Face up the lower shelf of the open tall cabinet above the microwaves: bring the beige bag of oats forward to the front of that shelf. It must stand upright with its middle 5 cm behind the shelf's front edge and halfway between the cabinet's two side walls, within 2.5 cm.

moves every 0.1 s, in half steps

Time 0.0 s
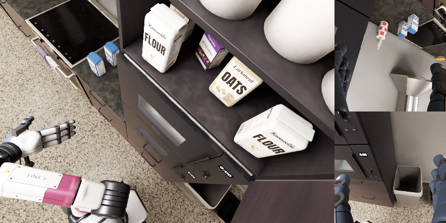C567 R574700158546536581586507449126t500425645i523574647m500574647r477574647e551738057 L426665296525565572403513521126t500576645i523426647m500426647r477426647e484656237

hold
L504496502502502504500
L510488503505506508500
L519478507509512513500e510506499
L527470512513518519500e515510511
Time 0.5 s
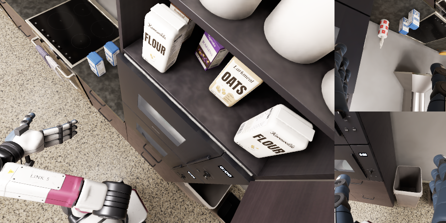C567 R574700158546536581586507449126t500425645i523574647m500574647r477574647e551738057 L429661297524564573404505528126t500576645i523426647m500426647r477426647e485656236

L531466514518520525500e517512511
L533466516518522527500e517512509
L533464514518522527500e515510513
L533462514518522525500e511508507
L533464514518522525500e510508505
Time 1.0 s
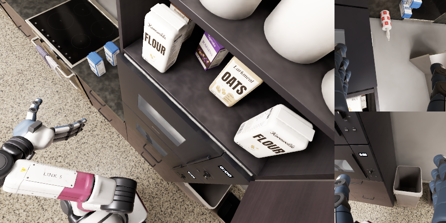C567 R574700158546536581586507449126t500425645i523574647m500574647r477574647e551738057 L438651301525557578414476545126t500576645i523426647m500426647r477426647e489659239

L533464514518522525500e508506503
L535464512518522525500e509506507
L535464512518522527500e508506503
L535464512518522527500e507506508
L535464512518522525500e504506504
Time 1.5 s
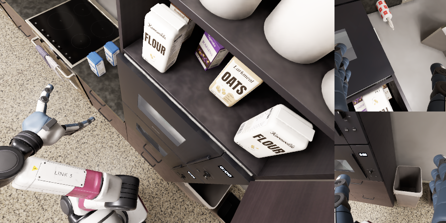C567 R574700158546536581586507449126t500425645i523574647m500574647r477574647e551738057 L447641304527551581433449555126t500576645i523426647m500426647r477426647e491661241

L535466512520522525500e504504500
L537466509520522525500e506504504
L537466507518522525500e504502504
L537468507518522525500
L537468507520522525500e504504502
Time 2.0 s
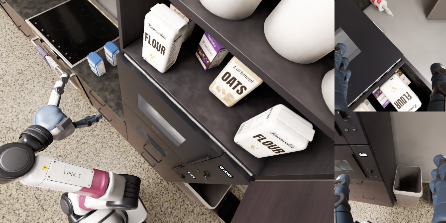C567 R574700158546536581586507449126t500425645i523574647m500574647r477574647e551738057 L457632307533545583460427555126t500576645i523426647m500426647r477426647e492662241

L538468505520522525500e504504504
L538470505520522525500e502502500
L538470505520522525500
L540470503520520525500e502502502
L540470501520520525500e502504506
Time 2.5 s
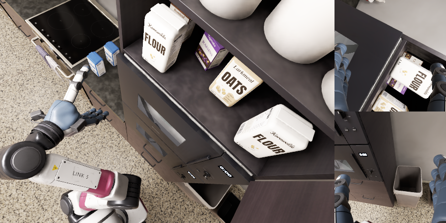C567 R574700158546536581586507449126t500425645i523574647m500574647r477574647e551738057 L467624308539539584489412546126t500576645i523426647m500426647r477426647e493662242

L542472503520522525500
L542472503520522525500
L542474499522520525500
L542474497522520525500e504504506
L546476497522520525500e505502508
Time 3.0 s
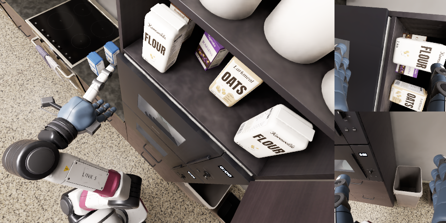C567 R574700158546536581586507449126t500425645i523574647m500574647r477574647e551738057 L479616308546533582519406528126t500576645i523426647m500426647r477426647e493663242

L546478499520522525500
L546478497522522523500
L546478495522520523500
L548480495522520525500
L548480495522520525500e503504508
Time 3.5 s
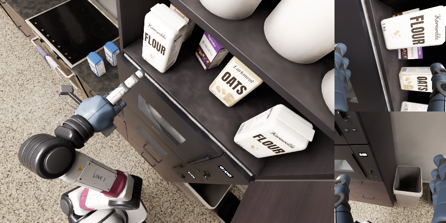C567 R574700158546536581586507449126t500425645i523574647m500574647r477574647e551738057 L492611307555530578543410504126t500576645i523426647m500426647r477426647e494663241

L548480495524520522500e503504510
L548484495524520522500e504504504
L549484490524520522500
L551484490524520524500
L554486492524518522500
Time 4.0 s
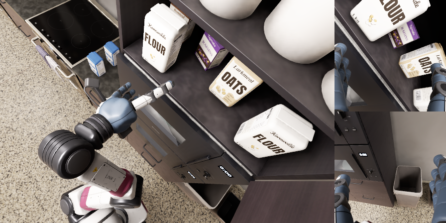C567 R574700158546536581586507449126t500425645i523574647m500574647r477574647e551738057 L506606305562526574561424476126t500576645i523426647m500426647r477426647e494664242

L552488492524518522500
L554490492524518522500e505504508
L554490492524518522500e503506512
L554492494526518522500e505504508
L556492494526520522500e504502500
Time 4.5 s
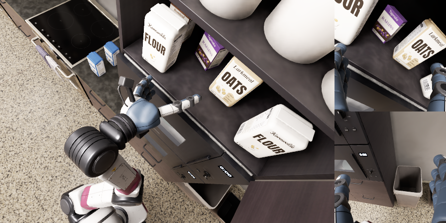C567 R574700158546536581586507449126t500425645i523574647m500574647r477574647e551738057 L520603303568525569569447451126t500576645i523426647m500426647r477426647e495665244

L556492492525520520500e504502494
L556494492525518520500
L556496494527516520500
L558496496527518520500
L558498498527518518500
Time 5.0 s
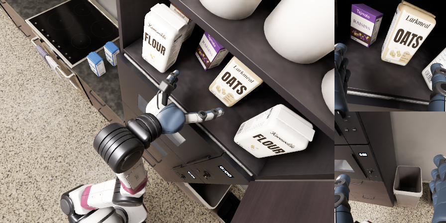C567 R574700158546536581586507449126t500425645i523574647m500574647r477574647e551738057 L536602301575523562566475430126t500576645i523426647m500426647r477426647e496665244

L554498500527516518500
L550498498525514516500
L542500501521512513500e500500498
L532500502517510509500e502500494
L522500498510508505500
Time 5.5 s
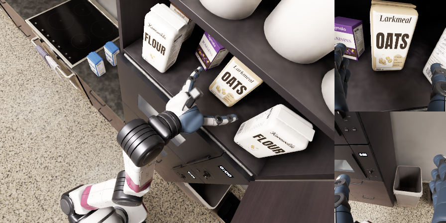C567 R574700158546536581586507449126t500425645i523574647m500574647r477574647e551738057 L548602301579521558560498420126t500576645i523426647m500426647r477426647e496665244

L512500499506504504500
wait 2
L500500500
hold
L506500504
L515500511502498498500
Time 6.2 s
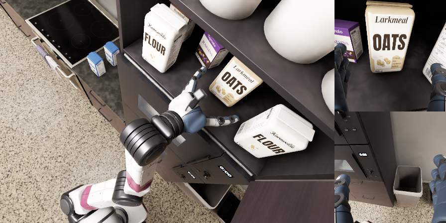C567 R574700158546536581586507449126t500425645i523574647m500574647r477574647e551738057 L549602302579521558559500419126t500576645i523426647m500426647r477426647e496665244

L528500522504496494500
L545500535505494492500e506506502
L553500540507494491500e504504502
L555500540509494491500e503504508
L549500537507492491500e501504512
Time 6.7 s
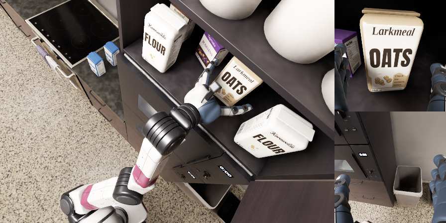C567 R574700158546536581586507449126t500425645i523574647m500574647r477574647e551738057 L560602311577513562563500422126t500576645i523426647m500426647r477426647e497666246

L540500531505494492500e497502512
L530500522504496494500
L519500515504498496500
L509498507
L504500502
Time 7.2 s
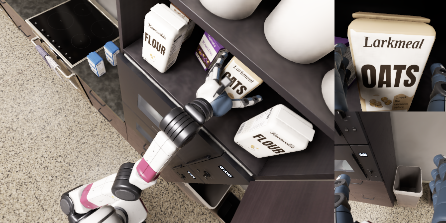C567 R574700158546536581586507449126t500425645i523574647m500574647r477574647e551738057 L567602316576507565565500424126t500576645i523426647m500426647r477426647e496666249

hold
hold
Lt500499500i500501500m500501500r500501500
Lt500491500i500509500m500509500r500509500
Lt500488500i500512500m500512500r500512500
Lt500489500i500511500m500511500r500511500
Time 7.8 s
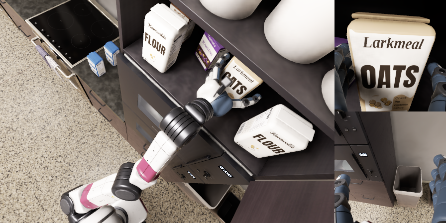C567 R574700158546536581586507449126t500425645i523574647m500574647r477574647e551738057 L567602316576507565565500424117t500569645i523434647m500434647r477434647e496667249

Lt500491500i500511500m500511500r500511500
Lt500493500i500511500m500511500r500511500
Lt500494500i500511500m500511500r500511500
Lt500494499i500498500m500498500r500498500
Lt500496500i500499500m500499500r500499500
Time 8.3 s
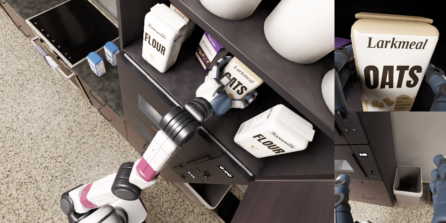C567 R574700158546536581586507449126t500425645i523574647m500574647r477574647e551738057 L567602317576507565565500424097t500559645i523445647m500445647r477445647e496667249

Lt500493501i500506500m500506500r500506500
Lt500483502i500514501m500514501r500514501
Lt500475501i500518501m500518501r500518501
Li500515501m500515501r500515501
Lt500473499i500517500m500517500r500517500
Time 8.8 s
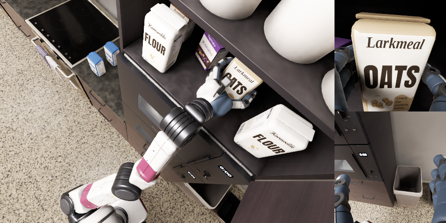C567 R574700158546536581586507449126t500425645i523574647m500574647r477574647e551738057 L567602316576507565565500424088t500553646i523447647m500448647r477448647e496667249

Lt500475498i500517499m500517499r500517499e501504510
Li500517499m500517499r500517499
Le501506516
L500498500
L498494500
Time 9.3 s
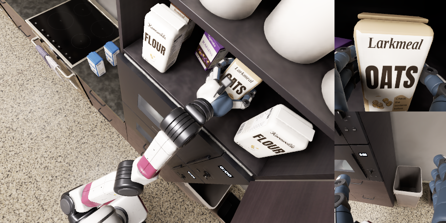C567 R574700158546536581586507449126t500425645i523574647m500574647r477574647e551738057 L567602316576507565565500424083t500551646i523450647m500450647r477450647e496668252

L492488501
L478480498500502500500
L461476493500506498500e492494505
L443480486502510498500
L435488485502512500500
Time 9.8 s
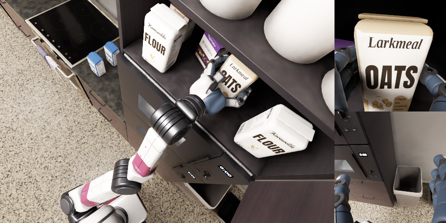C567 R574700158546536581586507449126t500425645i523574647m500574647r477574647e551738057 L560598315578507562562500422083t500551646i523450647m500450647r477450647e495667253

L435494483500512500500e512504473
L437498482500510500500e510500469
L442502480500510500500e508502475
L453506483500508500500e507504485
L467512488500506500500e510510493
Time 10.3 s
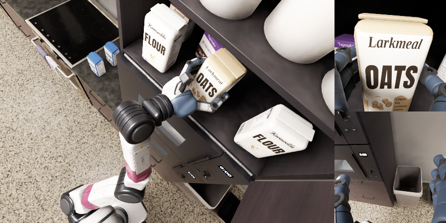C567 R574700158546536581586507449126t500425645i523574647m500574647r477574647e551738057 L545599311584507554554500416083t500551646i523450647m500450647r477450647e498667247

L479514489500504500500e514514497
L487512493500502500500e512514501
L494508496e508510505
L498504498
hold
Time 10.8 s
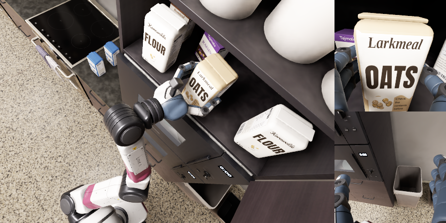C567 R574700158546536581586507449126t500425645i523574647m500574647r477574647e551738057 L542602309585507552552500415083t500551646i523450647m500450647r477450647e501670247

hold
L500502502t500489500i500508500m500508500r500508500
Lt500499500i500500501m500500501r500500501
L500500502t500501500i500498500m500498500r500498500
Lt500502500i500497500m500497500r500497500
Lt500502501i500497500m500497500r500497500
L498500500t500507501i500493500m500493500r500493500
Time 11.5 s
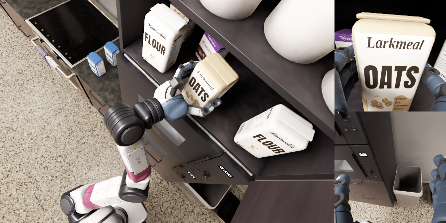C567 R574700158546536581586507449126t500425645i523574647m500574647r477574647e551738057 L542602309585507552552500415091t500555645i523446647m500446647r477446647e501670247

L496500498t500518500i500485500m500485500r500485500
L494500498t500522498i500482500m500482500r500482500
L492500495t500515499
L487500491t500507499i500493499m500493499r500493499e500502504
L477500486500502502500e498500504
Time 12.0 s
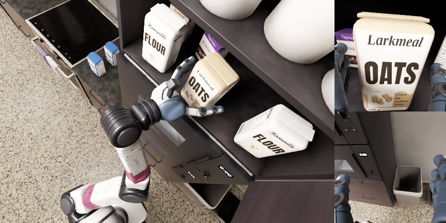C567 R574700158546536581586507449126t500425645i523574647m500574647r477574647e551738057 L540602308585507552552500415126t500576645i523427647m500427647r477427647e501670247

L467500482498502504500
L452498475496500506500
L444498470493500511500e475472482
L438496468489500517500e458458475
L438496472487500521500e446450474
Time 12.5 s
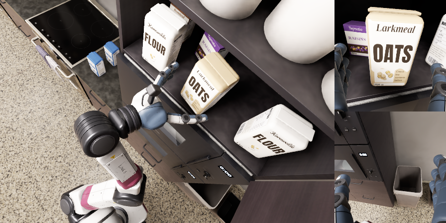C567 R574700158546536581586507449126t500425645i523574647m500574647r477574647e551738057 L527602301584516551552500414126t500576645i523426646m500426647r477426647e495665243

L446498478489500519500e448456480
L461498485491500515500e455468485
L477500492493500513500e465476490
L488500495497500508500e477484494
L494500496
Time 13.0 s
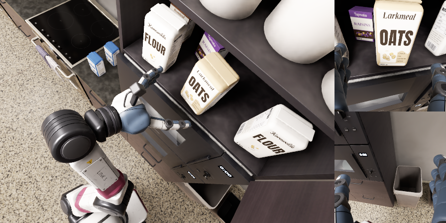C567 R574700158546536581586507449126t500425645i523574647m500574647r477574647e551738057 L517602297582530549552500414126t500576645i523426646m500426646r477426647e485656240

L498500498
hold
hold
hold
hold
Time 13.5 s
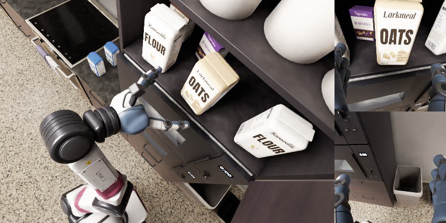C567 R574700158546536581586507449126t500425645i523574647m500574647r477574647e551738057 L517602297581530549552500414126t500576645i523426646m500426646r477426647e485656239

hold
hold
hold
